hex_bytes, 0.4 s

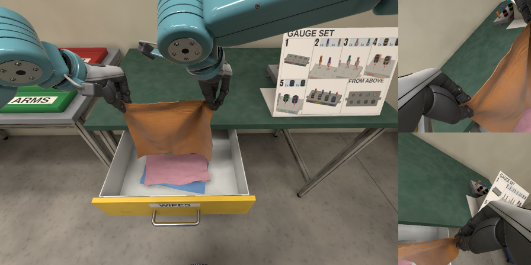R 31 266 326, -1 100 0, 61 1 79, 0, tips 13 46 124, 22 51 126, 4 46 122. L -185 274 325, 4 100 7, -21 8 -97, 0, tips 13 -44 124, 23 -50 126, 3 -47 124. Base. Head 0 49. Camera 1311, 0 75 66, 100 0 0

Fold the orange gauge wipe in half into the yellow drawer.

8027EF81E7EC7E078DFFF8008008008008008008008008007EE8087D47B37D1849FFF800800800800800800800800800800800800800800
